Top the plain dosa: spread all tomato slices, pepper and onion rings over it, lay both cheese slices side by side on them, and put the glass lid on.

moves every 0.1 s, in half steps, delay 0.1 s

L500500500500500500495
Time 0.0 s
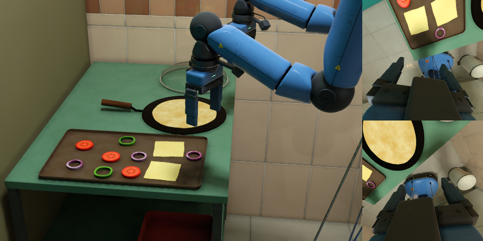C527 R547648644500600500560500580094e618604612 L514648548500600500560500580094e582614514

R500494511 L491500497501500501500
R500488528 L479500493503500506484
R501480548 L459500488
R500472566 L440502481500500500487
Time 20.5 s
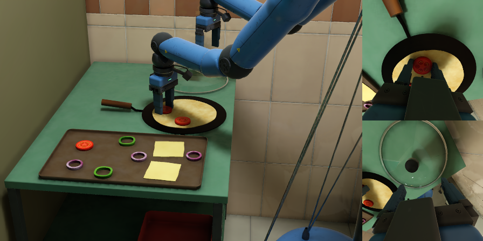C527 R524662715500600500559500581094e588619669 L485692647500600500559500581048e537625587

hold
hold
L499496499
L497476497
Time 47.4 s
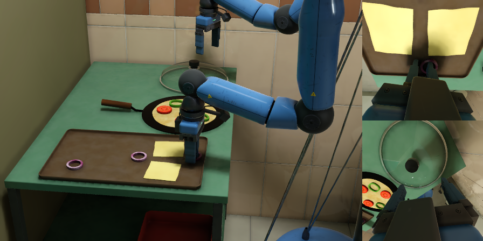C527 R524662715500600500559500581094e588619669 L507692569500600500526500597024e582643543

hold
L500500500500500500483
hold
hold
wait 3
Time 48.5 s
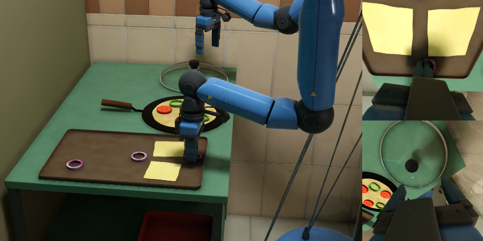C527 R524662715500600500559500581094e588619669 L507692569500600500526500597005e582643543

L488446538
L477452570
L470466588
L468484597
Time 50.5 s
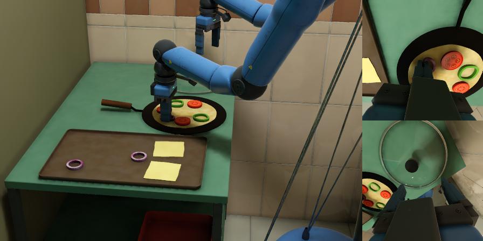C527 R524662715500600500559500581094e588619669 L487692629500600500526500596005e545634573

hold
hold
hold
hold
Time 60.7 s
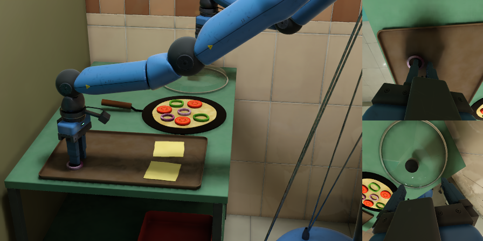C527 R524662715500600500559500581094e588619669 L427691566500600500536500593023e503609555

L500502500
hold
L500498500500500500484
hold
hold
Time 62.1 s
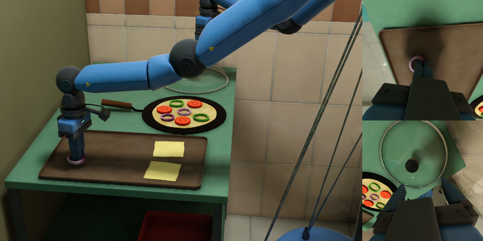C527 R524662715500600500559500581094e588619669 L428687567500600500536500593005e505612555

L573468563500502500500
L579482571
L582492574500504497500
L583498572500506497500
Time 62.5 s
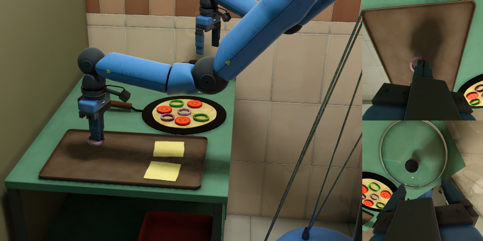C527 R524662715500600500559500581094e588619669 L444679581499600500537501593005e523627561

L583502572501506499500
L583502572500506500500
L583500572500506500500
L582500574501506499500
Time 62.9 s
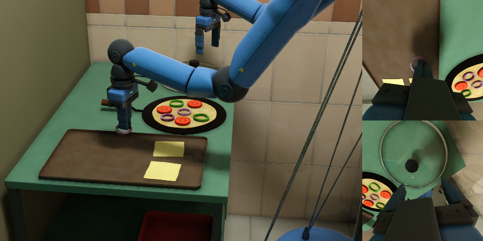C527 R524662715500600500559500581094e588619669 L460680596499600500541501591005e533632564

L580500572501508499500
L580500572501508499500
L582500571501506499500
L582500571500506500500
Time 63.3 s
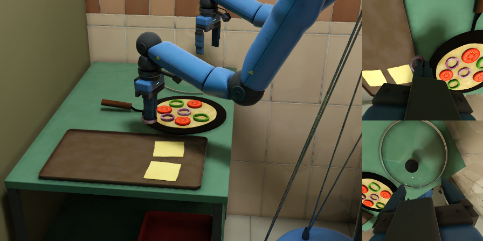C527 R524662715500600500559500581094e588619669 L478680612500600500546500589005e543635567

L580500572500508500500
L580500572501506499500
L582500571501504499500
L582502571500504500500
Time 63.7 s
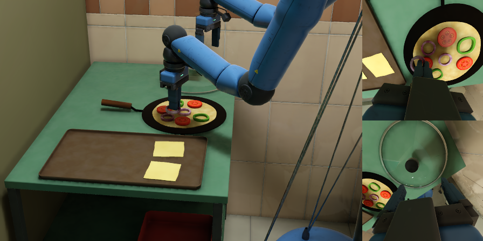C527 R524662715500600500559500581094e588619669 L499680630500600500550500587005e552637572

L579508571500504500500
L576514568
L565528557
L547542543501500499500
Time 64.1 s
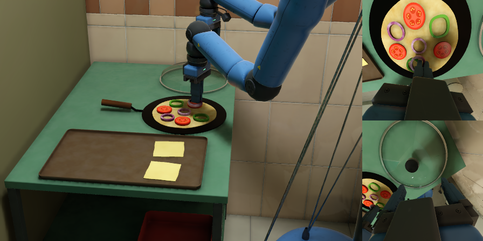C527 R524662715500600500559500581094e588619669 L514682644499600499552501585005e555636576

L526544522
L507538507
L500522500
hold
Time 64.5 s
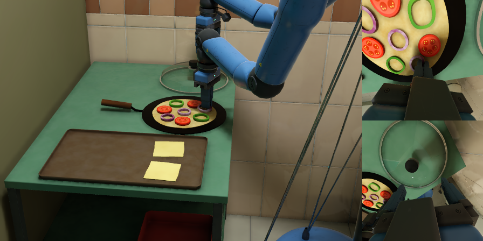C527 R524662715500600500559500581094e588619669 L521691650500600500552500585005e557636579

hold
hold
L500500500500500500513
hold
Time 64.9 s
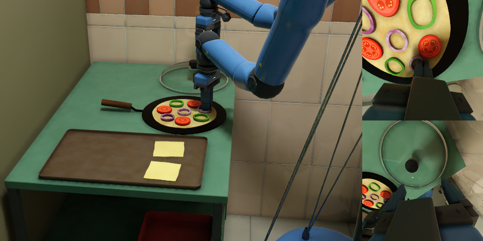C527 R524662715500600500559500581094e588619669 L521692650500600500552500585005e557636579

hold
hold
hold
hold
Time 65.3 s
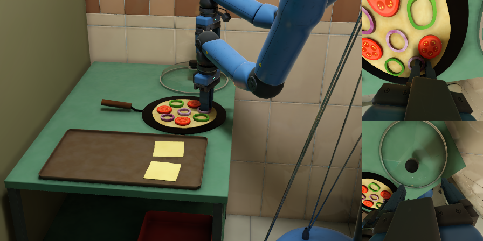C527 R524662715500600500559500581094e588619669 L521692650500600500552500585018e557636579

L501490499
L499468496
L493454479
L482452449
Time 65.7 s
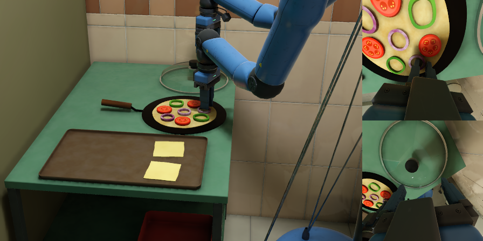C527 R524662715500600500559500581094e588619669 L521687649500600500552500585018e557636577

L472460425500498500503
L466476411500494500500
L465490404497490500508
L466496403497486500500
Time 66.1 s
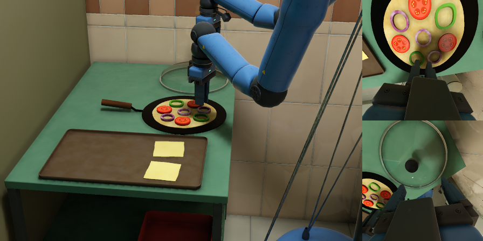C527 R524662715500600500559500581094e588619669 L515680635500600501550499587021e558639569

L465500404499486501505
L463500403497484503500
L463500403496484501500
L463500403496484501500
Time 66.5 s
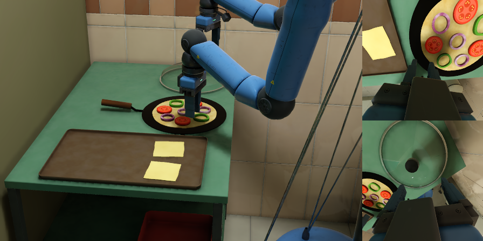C527 R524662715500600500559500581094e588619669 L506679610499600499539501592031e562642556

L463502403497482503500
L466502403499484501500
L466502403497486500500
L463504403496486501500
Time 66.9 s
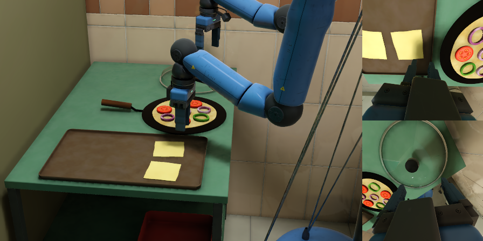C527 R524662715500600500559500581094e588619669 L499680589499600498527502596031e566643550

L463508406496488501500
L466510411497492500500
L471512424497496500500
L478512442497498500500
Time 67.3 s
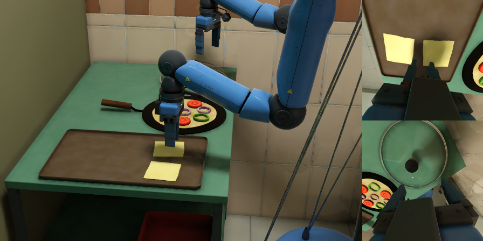C527 R524662715500600500559500581094e588619669 L491682569499600497520504598031e566643548

L485510463
L494510486
L497508497
L500504500
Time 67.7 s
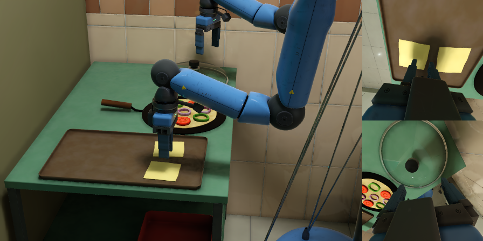C527 R524662715500600500559500581094e588619669 L489684562499600496519504598031e565643548

hold
hold
hold
L500520500500498500500
L500538500
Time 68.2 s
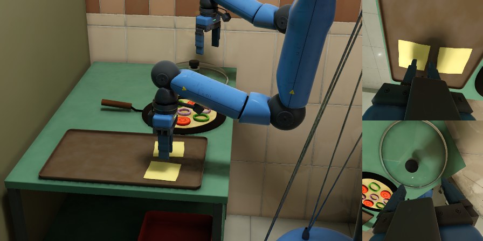C527 R524662715500600500559500581094e588619669 L489684562499600495519505598031e565643547

L500538500500498500500
L500530500
L501518499
hold
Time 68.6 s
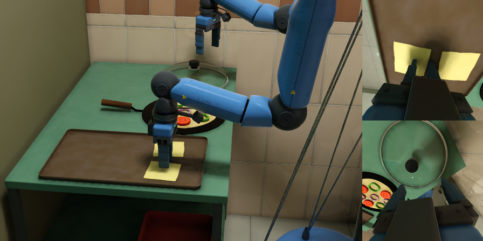C527 R524662715500600500559500581094e588619669 L489692562499600495518505598031e566643547

L500502500500500500475
hold
hold
hold
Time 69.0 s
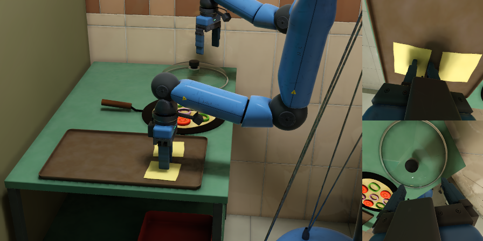C527 R524662715500600500559500581094e588619669 L489693562499600495518505598023e567643547

L503504500
hold
hold
hold
L500480500503500506496
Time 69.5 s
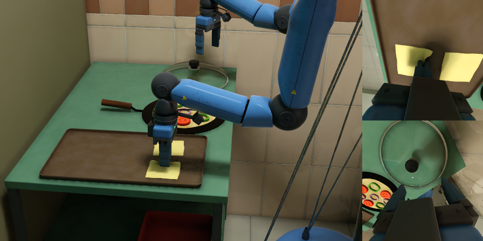C527 R524662715500600500559500581094e588619669 L488692562499600495518505598004e567643547

L499452501504500513500
L497424503503500514500
L500408508503500514509
L510412532504500513500
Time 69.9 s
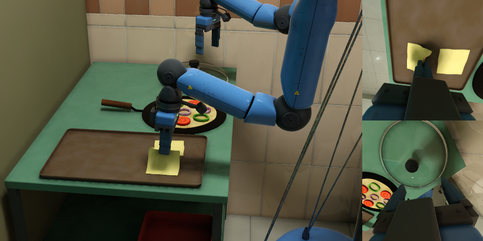C527 R524662715500600500559500581094e588619669 L488677563488599498517504598003e569643547

L519430561506500508500
L522460566506502503500
L512488539
L503500511
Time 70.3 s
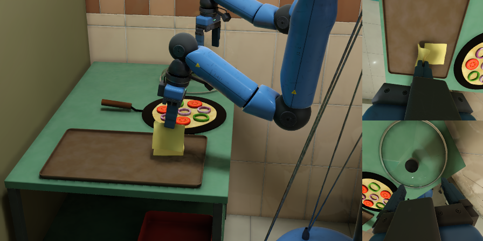C527 R524662715500600500559500581094e588619669 L492667574484599501518501598004e569643547

hold
hold
hold
hold
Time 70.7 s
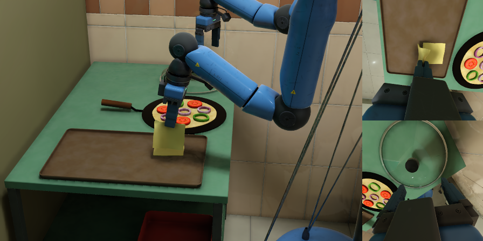C527 R524662715500600500559500581094e588619669 L492668574485599502518501598004e569643548

hold
hold
hold
hold
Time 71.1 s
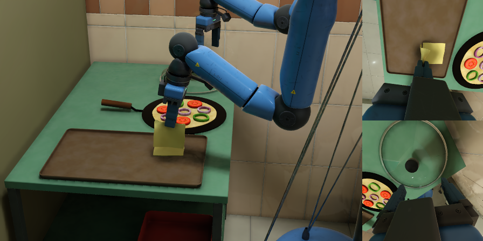C527 R524662715500600500559500581094e588619669 L492668574485599502518501598004e569643548

hold
hold
L506498514
L510498530503500500500
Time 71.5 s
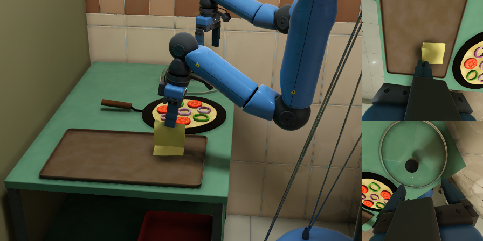C527 R524662715500600500559500581094e588619669 L492668576485599502518501598004e569643548

L512498534
L513500538503500500500
L524500562506500497500
L534500589507500496500
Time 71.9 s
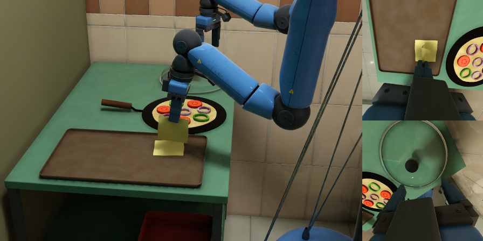C527 R524662715500600500559500581094e588619669 L496667586485599505518498598004e568643549

L537502600506500494500
L538502601506502494500
L538500601506502494500
L538502601506500494500
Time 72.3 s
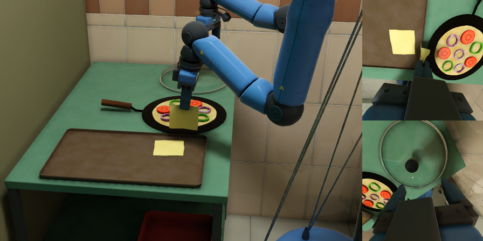C527 R524662715500600500559500581094e588619669 L503668605489599508518495598004e565643552

L537508597501500493500
L533514593498500493500
L524526584498500493500
L518536576497500494500
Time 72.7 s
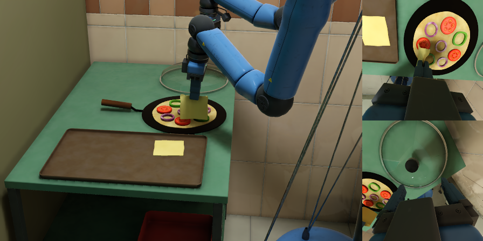C527 R524662715500600500559500581094e588619669 L511670627493600507518494598004e561641562

L514540563497500494500
L511542555497500494500
L509540545496500496500
L509536539497500497500
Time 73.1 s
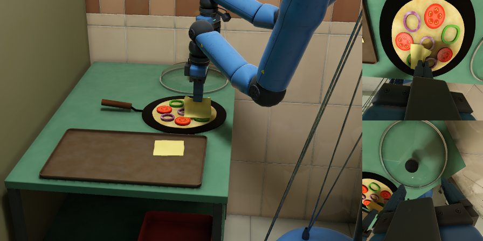C527 R524662715500600500559500581094e588619669 L513680640498600504517497598004e557638571

L508532532499500499500
L505528527499502499500
L505524521497502497500
L504518515497500497500
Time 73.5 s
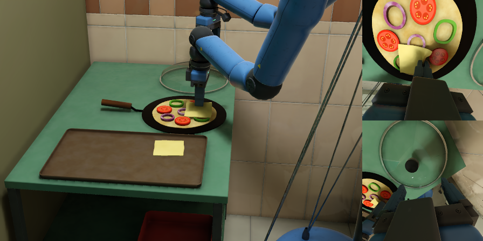C527 R524662715500600500559500581094e588619669 L515687647499600501518499598004e555636577

L503510508
hold
hold
hold
L500500500500500500518
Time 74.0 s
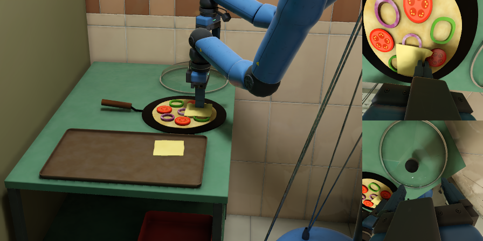C527 R524662715500600500559500581094e588619669 L515689649500600500518500598004e555635579

L500500500
hold
hold
hold
hold
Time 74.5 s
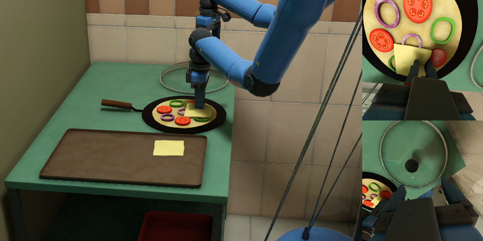C527 R524662715500600500559500581094e588619669 L515689649500600500518500598022e554635579

L500496497
L497478494
L493460485
L481460456500498500500
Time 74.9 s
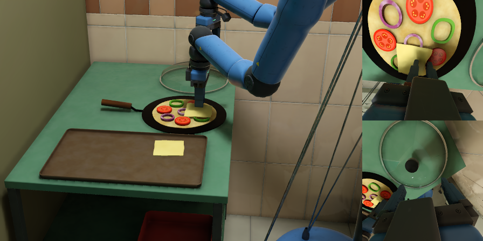C527 R524662715500600500559500581094e588619669 L515686648500600500518500598022e554635579

L468470427500496500507
L462482410499494501500
L459490404499492501511
L458498406499490501500
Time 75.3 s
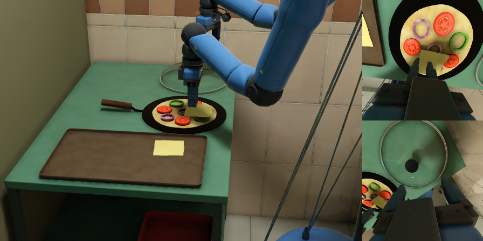C527 R524662715500600500559500581094e588619669 L507680629499600500513500599032e556639568

L459502407496488501500
L458504406496488501500
L458504406497490503500
L462508410496492501500
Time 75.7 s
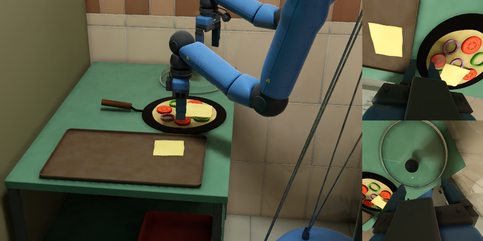C527 R524662715500600500559500581094e588619669 L497680608498600499505501600033e558641559

L465512419496494501500
L472512437
L481512456
L490512479
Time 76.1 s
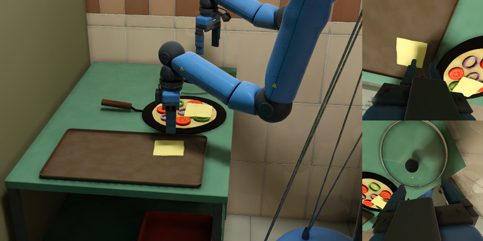C527 R524662715500600500559500581094e588619669 L491683594498600497502503600033e559642555

L497510494
hold
hold
hold
L501520501
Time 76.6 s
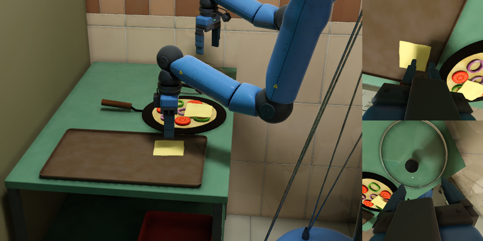C527 R524662715500600500559500581094e588619669 L491684593498600497502503600033e559642554

L501540501
L501540501499500499500
L501528501499500496500
L501514501
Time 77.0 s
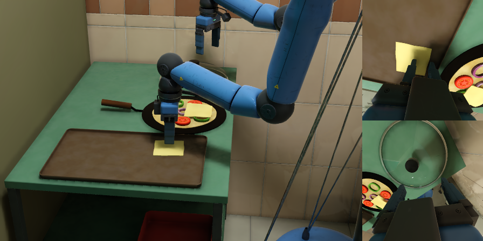C527 R524662715500600500559500581094e588619669 L491691593499600496502504600033e560642554

L501504499
L501502499500500500473
hold
hold
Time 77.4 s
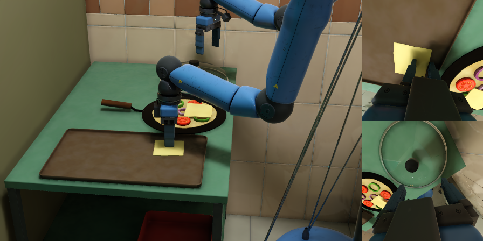C527 R524662715500600500559500581094e588619669 L491693593500600496502504600033e559642554

hold
hold
hold
hold
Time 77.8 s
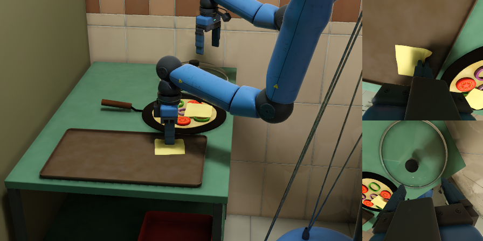C527 R524662715500600500559500581094e588619669 L491692593500600496502504600005e559642554

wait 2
L500504500500500500496
hold
L500504500500500500497
L500504500500500500509
hold
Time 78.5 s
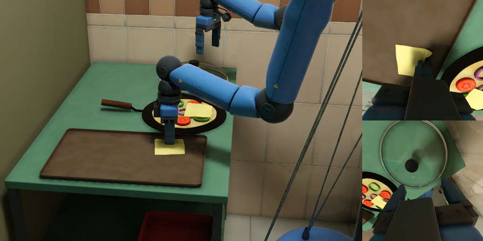C527 R525662715500600500559500581094e588619669 L491692593500600495502505600004e559642554

hold
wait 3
L500500500
hold
hold
